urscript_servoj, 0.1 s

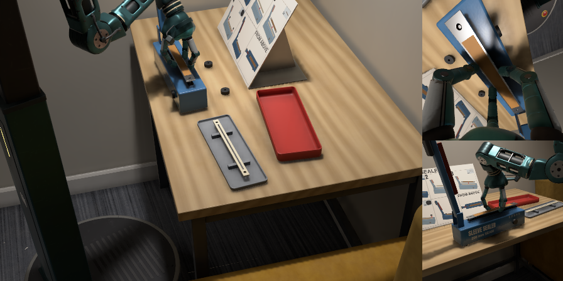R joints -17 1 108 -42 -105 -101, 384 18 105, 0 0 -100, -27 96 0, 47, tips 0 -37 152, 19 11 153, -32 18 153. Torso joints 812. Base. Camera -358 -1425 1056, 39 69 -61, 85 -53 -5
servoj([-0.2968, 0.0117, 1.8830, -0.7313, -1.8349, -1.7673])
rq_move(175)
set_thumb([0.000, -0.037, 0.152])
set_index([0.019, 0.011, 0.153])
set_middle([-0.032, 0.018, 0.153])
set_torso([0.812])
set_base([0.000, 0.000, 0.0000])

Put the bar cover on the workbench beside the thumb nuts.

servoj([-0.2970, 0.0200, 1.9233, -0.7411, -1.8714, -1.8005])
rq_move(200)
set_thumb([0.000, -0.034, 0.152])
set_index([0.003, 0.002, 0.146])
set_middle([-0.030, 0.018, 0.152])
set_base([0.000, 0.000, -0.0002])
